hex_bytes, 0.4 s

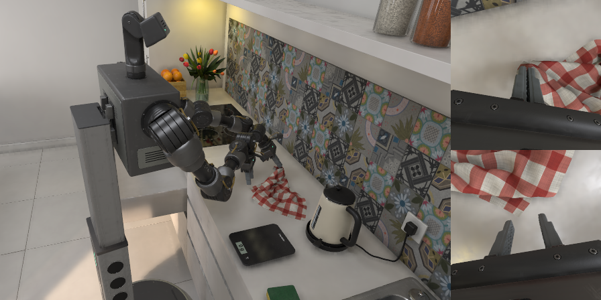R 168 899 1299, 18 98 -2, -28 4 -96, 42. L 330 901 1445, 61 78 -13, -20 -1 -98, 2. Base. Camera 1323, 3 50 87, 100 -6 0

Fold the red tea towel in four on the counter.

86874188975A7BCA8E9E37FB7E07F378A8298C0FFF800800800
